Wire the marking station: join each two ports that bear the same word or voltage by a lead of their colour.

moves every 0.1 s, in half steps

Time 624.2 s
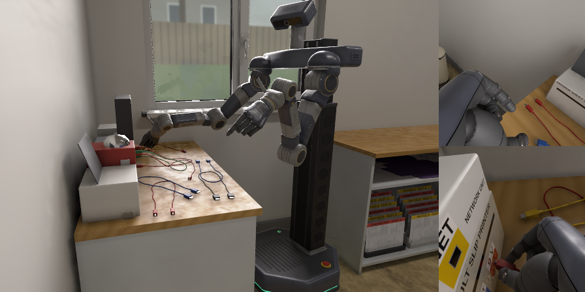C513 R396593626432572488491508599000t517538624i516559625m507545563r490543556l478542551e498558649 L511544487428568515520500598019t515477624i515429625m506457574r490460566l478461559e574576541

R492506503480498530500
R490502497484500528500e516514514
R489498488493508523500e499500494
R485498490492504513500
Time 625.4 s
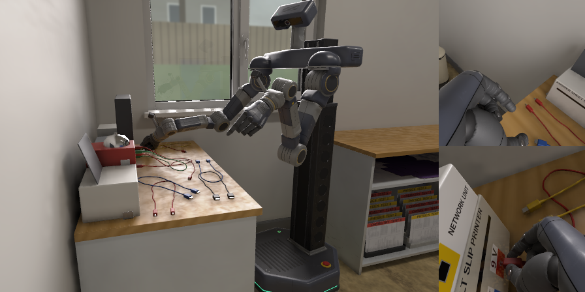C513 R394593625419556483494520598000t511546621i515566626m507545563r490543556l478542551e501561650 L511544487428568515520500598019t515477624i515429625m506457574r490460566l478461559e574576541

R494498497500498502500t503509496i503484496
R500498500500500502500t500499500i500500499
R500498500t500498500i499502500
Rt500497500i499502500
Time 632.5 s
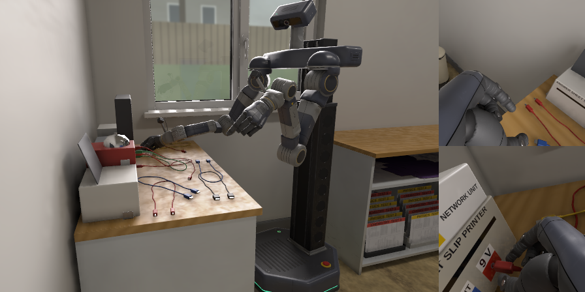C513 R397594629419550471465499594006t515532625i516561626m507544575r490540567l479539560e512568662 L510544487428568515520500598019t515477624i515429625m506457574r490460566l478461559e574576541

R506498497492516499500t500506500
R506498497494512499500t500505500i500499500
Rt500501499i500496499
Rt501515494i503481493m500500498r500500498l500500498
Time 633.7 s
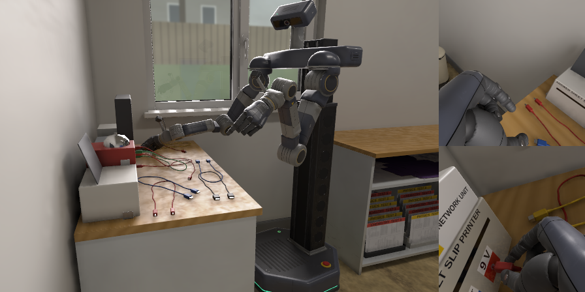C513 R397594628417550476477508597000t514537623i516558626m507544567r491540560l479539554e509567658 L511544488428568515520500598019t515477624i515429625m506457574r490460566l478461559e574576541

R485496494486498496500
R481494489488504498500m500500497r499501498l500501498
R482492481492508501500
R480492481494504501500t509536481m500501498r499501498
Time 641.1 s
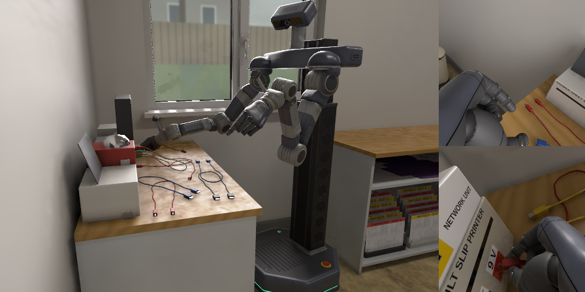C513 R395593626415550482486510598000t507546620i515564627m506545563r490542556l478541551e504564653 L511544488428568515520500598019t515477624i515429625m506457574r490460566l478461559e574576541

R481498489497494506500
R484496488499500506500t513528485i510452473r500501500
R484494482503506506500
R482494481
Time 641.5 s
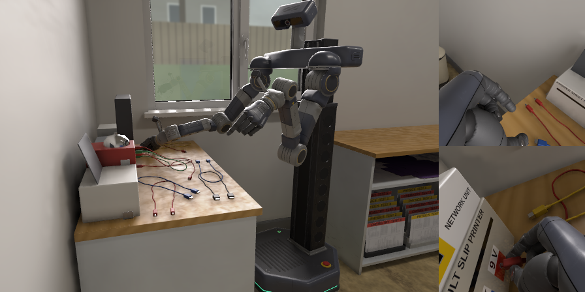C513 R394593626413548486489510599000t506548619i515566627m506545563r490543556l478541551e503563651 L511544488428568515520500598019t515477624i515429625m506457574r490460566l478461559e574576541

R482496487499496504500
hold
hold
hold
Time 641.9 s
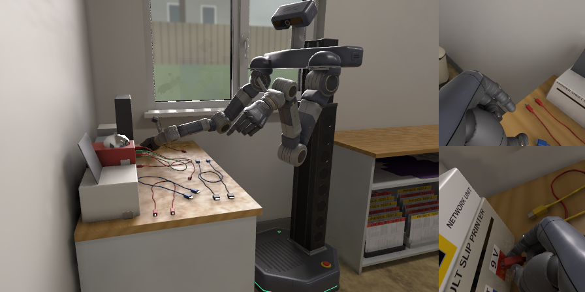C513 R394593626413547486490510599000t505549619i515567627m506545563r490543556l478541551e503563650 L511544487428568515520500598019t515477624i515429625m506457574r490460566l478461559e574576541

R493498495500498502500t511519491i507460483
R500498498500500502500t504507498i502485497
R500498498t500499500i500501500
R498498498500498500500t500499499i499503499
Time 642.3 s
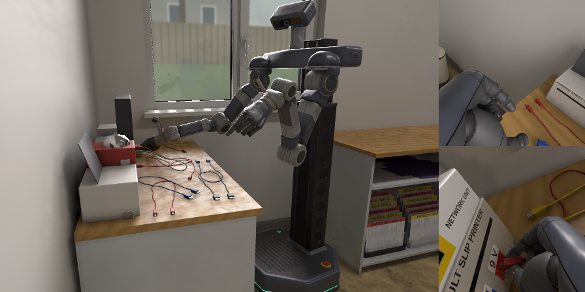C513 R394593626413547487490510599000t505548619i515568628m506545563r490543556l478541551e503564651 L510544487428568515520500598019t515477624i515429625m506457574r490460566l478461559e574576541

Rt500498499i499503499
Rt500496500i499503499
R505498505502496500500t505488504i500499499m500499505r500498503l501499504
R509498507504492501500t507487505i500496499m500499504r500497504l500499503
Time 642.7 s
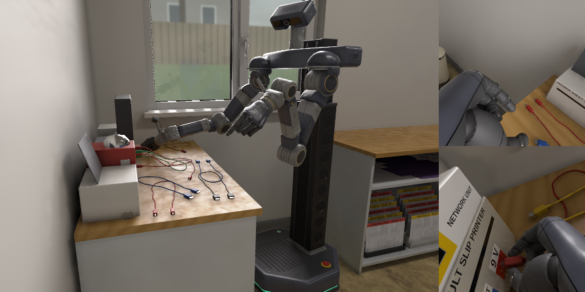C513 R394593626413547485488509599002t507540621i514570626m506544565r490542557l478541552e504564651 L510544487428568515520500598019t515477624i515429625m506457574r490460566l478461559e574576541

R518502515506484501500t508489504i501494499m500499505r500498507l501498506
R525506522510476499500t505494502i500494499m500498505l500499503
R527506522512474500500t503497501m500498505r500499505e546524547
R524502517510476499500t502498501i500497500r500500504l500500502e541518540
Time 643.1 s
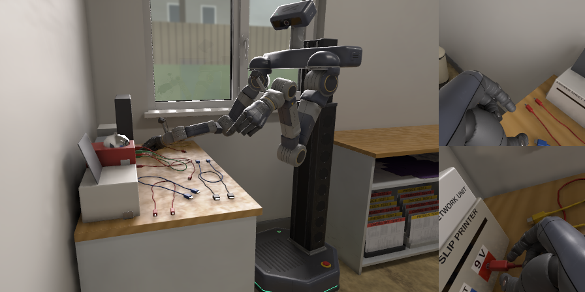C513 R399595630417549475472501596007t514532624i515565625m506542571r490540564l478539556e512569659 L511544487428568515520500598019t515477624i515429625m506457574r490460566l478461559e574576541

R515500510506486501500m500500502e525510522
Rm500501502
R502500500500500500500l501500502
hold
Rm500501502
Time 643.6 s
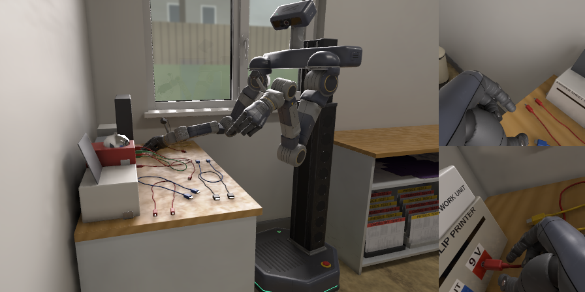C513 R400595630418550472468500595008t515531624i515564626m506542573r490540566l479539559e515570662 L510544487428568515520500598019t515477624i515429625m506457574r490460566l478461559e574576541

Rt501504500i501494500
R502496502500496500500t501505500
R503494505500494500500t500505500i501493500
R503496505t500505500i501493500
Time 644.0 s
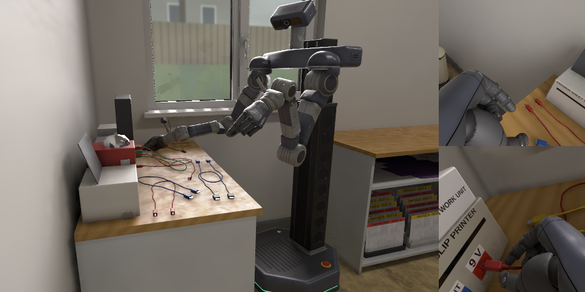C513 R400594631419550470466500594001t515535624i516558626m506543574r490540566l479539560e516571663 L510544487428568515520500598019t515477624i515429625m506457574r490460566l478461559e574576541

Rt500504500i501493500
Rt500505500i501494499
R502498498t500505498i501492497
R503494492496508499500t502518493i503480492m500500497r500500497l500500498
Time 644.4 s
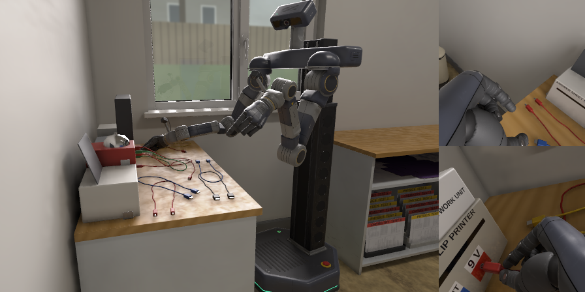C513 R401594631419550470465500594000t515537625i517553626m506543574r490540566l479539560e517571663 L510544487428568515520500598019t515477624i515429625m506457574r490460566l478461559e574576541

R504490488494516499500t503529487i505470485
R500488486494514499500t504531486i506471484m500500497l500500497
R498492488496508497500t503524490i504477488m500500497r500500497
R495498493494502497500m500500497l501500498
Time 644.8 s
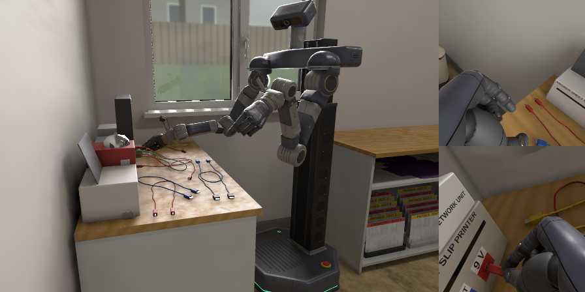C513 R401593629417550476474504597000t511541623i517547624m506543571r490540563l479539557e513569660 L510544487428568515520500598019t515477624i515429625m506457574r490460566l478461559e574576541

R492500497492498499500t506517494i503483492m500500497r500500497l501501498
R493498495494502499500t506511497i502488495m500500497r500500497l500501498
R495496491496506499500t506512496i502487494m500501498r499501498
R495498493496504497500t506514495i503485494
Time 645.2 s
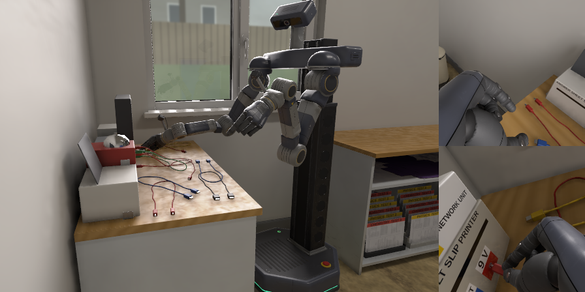C513 R399592628417549475476509597000t511541624i518548625m506544567r490540560l479540554e511569659 L511544487428568515520500598019t515477624i515429625m506457574r490460566l478461559e574576541

R492502497494500497500
R492500499494500499500t504509497i500492497m500500501
R496498497498502500500t505507498i501498499m500499502r500500502l500500501
R498498498500502500500t505508498i501497499m500499503l500499502
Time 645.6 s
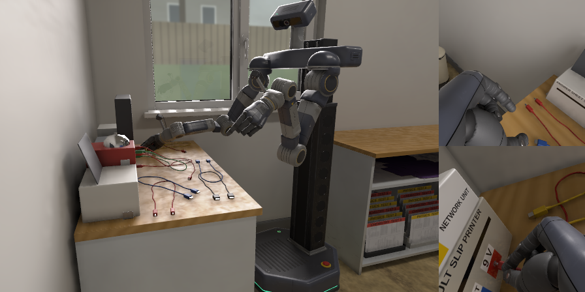C513 R398592627417550474477512597000t511540624i517547624m506544568r490541560l478540554e510568658 L511544487428568515520500598019t515477624i515429625m506457574r490460566l478461559e574576541

R500500498500502500500t505509498i501496499r500500502
Ri500495498
Ri500496498
Rt505516495i502488495
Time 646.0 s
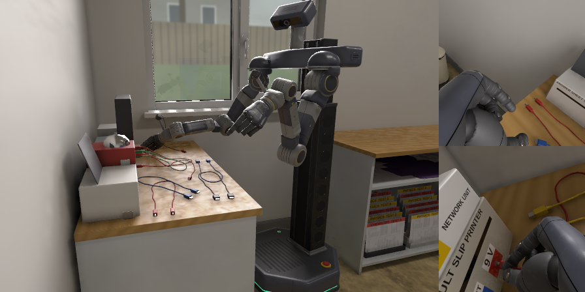C513 R398592626417550475478512597000t511540624i517548625m506543570r490541562l478539556e509567657 L511544487428568515520500598019t515477624i515429625m506457574r490460566l478461559e574576541

Rt504513495i502491496m500500497r500500497l501501498
Rt503504499i499498500
Rt502501499i496497498m500500497l501501498
Rt503506498i499494498m500501499r500501499
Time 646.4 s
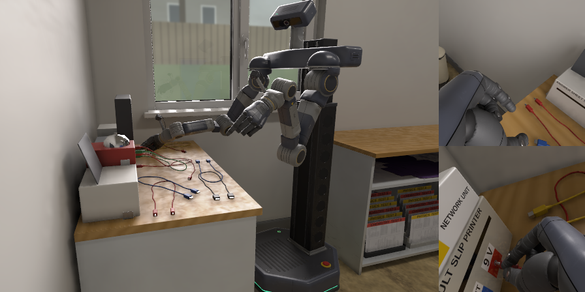C513 R397593626417550475478512597000t512541624i518550625m506543567r490541559l479540554e509567657 L510544487428568515520500598019t515477624i515429625m506457574r490460566l478461559e574576541

Rt504508497i501492497m500501501r500501501
Rt504510497i501491497m500500502l500500501
Rt505511497i501490496
Rt505512497i501489496r500500501
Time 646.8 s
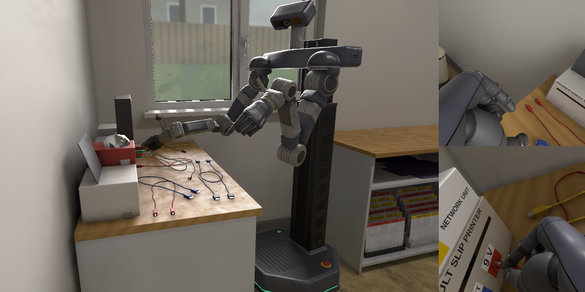C513 R397593626417550475478512597000t511542624i518549625m506544568r490542560l478541555e509567657 L510544487428568515520500598019t515477624i515429625m506457574r490460566l478461559e574576541

R502494500t504507497i500493497m500500501r500499501l501499501
R502492500t504496499i498506500m500500503r500499503l500500502
R502492500t503486501i497516501m500500505r500499505l500500502
R502494500t503485501i498518501m500500505l500500502
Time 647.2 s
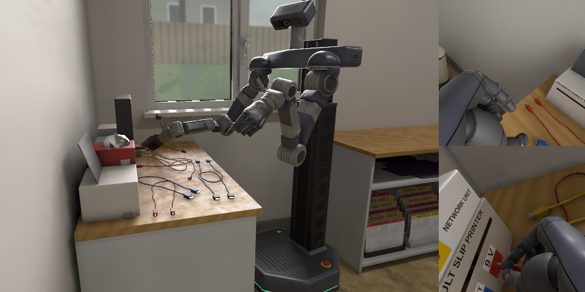C513 R398592626417550475478512597000t514538623i517554625m506543571r490540563l478540556e509567657 L510544487428568515520500598019t515477624i515429625m506457574r490460566l478461559e574576541

R504494503506502499500r500500502l500500502
R506496503512504498500t500495500r500500501
R508496503516506498500i499502500l500500501
R508496503516506498500
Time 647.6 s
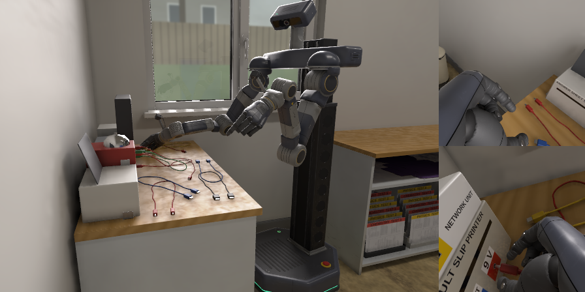C513 R398591627417553481481505598014t514527624i516567626m506544574r490540566l478540558e508567656 L510544487428568515520500598019t515477624i515429625m506457574r490460566l478461559e574576541

R506496503510504497500
R504498501504502499500
R502498500l501499501
hold
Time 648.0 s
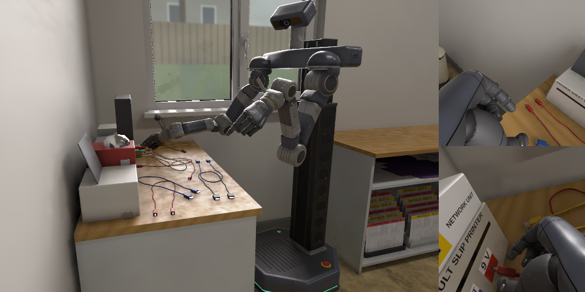C513 R399591628417554485483500598014t514526624i515567626m506544574r490540566l478540559e507566655 L510544487428568515520500598019t515477624i515429625m506457574r490460566l478461559e574576541

Rt501502500i500497500
R500508500503500505500t501504499i500495499
R500520502511498512500t501501500i500498500
R500524502513498512500t501505499i501494498
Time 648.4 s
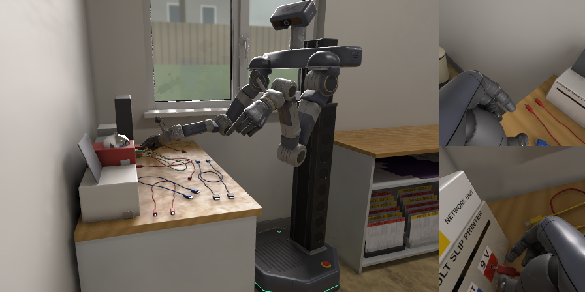C513 R398593628415552487482496598010t515529624i515564625m506544574r490540566l479539559e508567655 L510544487428568515520500598019t515477624i515429625m506457574r490460566l478461559e574576541

R498518500509498511500t500499500i500501500e494496497
R500510500505500507500t500504499i500495499
Rt500511497i501489497m500500497r500500497l500500498
R502498500t502519494i503480493l500500497
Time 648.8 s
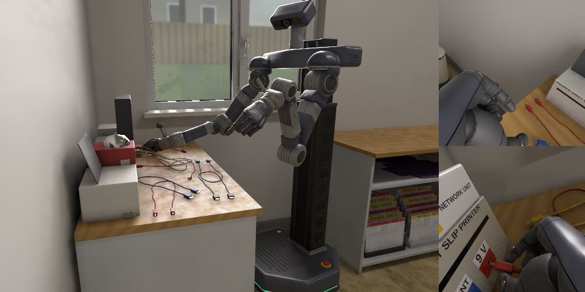C513 R398596628413548489482490598004t515533623i516559624m506544574r490540565l479539559e507566655 L510544487428568515520500598019t515477624i515429625m506457574r490460566l478461559e574576541

Rt500497501i499506501m500500501r500500501l500500501
Rt500494502i499508502m500500502r500500502l500500502
Rt499495502i499505502
Rt500507499i501491498m500500499r500500499l500500499
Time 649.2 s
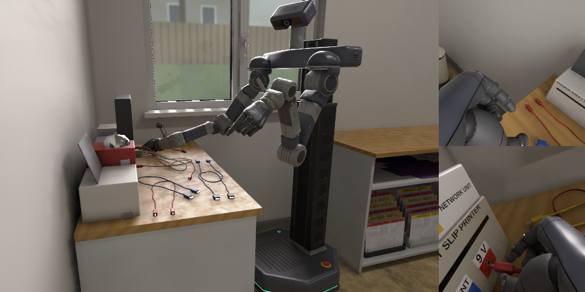C513 R398596628413548489482490598009t515530624i515564626m507544574r490540566l479539559e507566655 L510544487428568515520500598019t515477624i515429625m506457574r490460566l478461559e574576541

R502498502t501519494i503479493m500500497r500500497l500500497
Rt500505500i501494500m500500501r500500501l500500501
Rt500503500i500498500m500500501r500500501l500500501
Rt502511497i502490496m500500499r500501499l501500500
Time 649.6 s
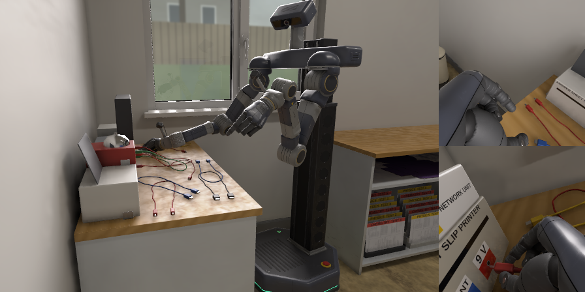C513 R398596628413548489482491598003t515534624i516559626m507544574r490540566l478539559e507566655 L510544487428568515520500598019t515477624i515429625m506457574r490460566l478461559e574576541

Rt503520492i504481491m500500497r500500497l501500497
Rt503521492i504480491m500500497
Rt502521492i503479491m500500497r500500497l501500497
Rm500500497r500500497
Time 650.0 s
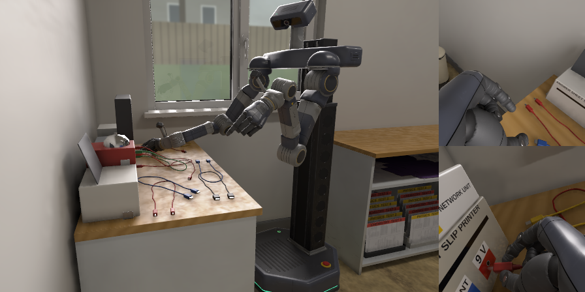C513 R398596628413548489482491598000t514536624i521557625m507544570r490540562l479539556e507566655 L510544487428568515520500598019t515477624i515429625m506457574r490460566l478461559e574576541

Rm500500497l500500498
Rt504521492m500500497r500500497l500500498
hold
R502498500498502500500m500500497r500501497l500501498
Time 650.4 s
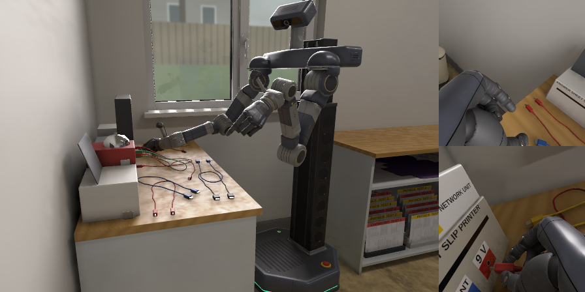C513 R398596628413548489482490598000t513536624i516557625m507544567r491540559l479539554e507566655 L510544487428568515520500598019t515477624i515429625m506457574r490460566l478461559e574576541

R502496500498504498500
R504494501499506494500m500500497
R506492501497508490500m500501498r499501499l500501499
R506490499496512485500
